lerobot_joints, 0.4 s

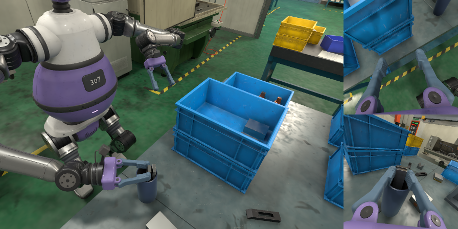R joints 66 51 -88 83 -137 -19 32, 665 -211 143, 72 69 -4, 69 -72 0, 24. L joints 69 48 -67 136 -135 85 63, 463 139 205, 67 -22 -71, -31 -95 0, 70. Torso joints 152. Camera 917 -476 669, -42 65 -64, 81 59 6
{"right_j1.pos": 65.7, "right_j2.pos": 51.5, "right_j3.pos": -88.1, "right_j4.pos": 82.9, "right_j5.pos": -136.9, "right_j6.pos": -19.4, "right_j7.pos": 31.7, "right_grip.pos": 24, "left_j1.pos": 69.0, "left_j2.pos": 47.5, "left_j3.pos": -66.9, "left_j4.pos": 135.6, "left_j5.pos": -135.4, "left_j6.pos": 84.9, "left_j7.pos": 62.8, "left_grip.pos": 70, "t1.pos": 152.5}

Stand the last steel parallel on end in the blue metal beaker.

{"right_j1.pos": 65.9, "right_j2.pos": 51.6, "right_j3.pos": -88.3, "right_j4.pos": 82.9, "right_j5.pos": -137.0, "right_j6.pos": -19.5, "right_j7.pos": 31.9, "right_grip.pos": 37, "left_j1.pos": 69.0, "left_j2.pos": 47.5, "left_j3.pos": -66.9, "left_j4.pos": 135.6, "left_j5.pos": -135.4, "left_j6.pos": 84.9, "left_j7.pos": 62.8, "left_grip.pos": 70, "t1.pos": 152.6}
